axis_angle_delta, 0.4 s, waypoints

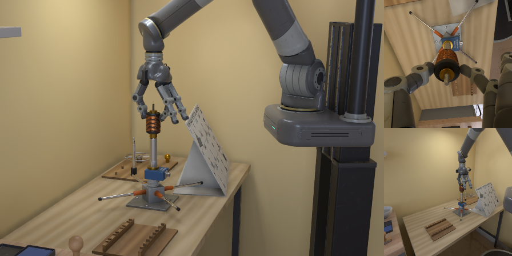R 530 -95 314, 0 0 -100, -85 53 0, 45, tips 0 -37 176, 30 102 174, 0 32 178, -30 98 175. Base. Camera 543 1617 656, -8 -97 -22, -100 8 2

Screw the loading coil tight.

position: 0.0 -0.2 0.0; rotation: 0.00 0.01 1.00 52.1; gripper: 5.2; thumb: 0.0 -0.2 0.0; index: 0.0 1.0 -0.6; middle: 0.0 0.4 0.0; ring: 0.0 1.2 -0.7
base: 0.0 0.0 0.0
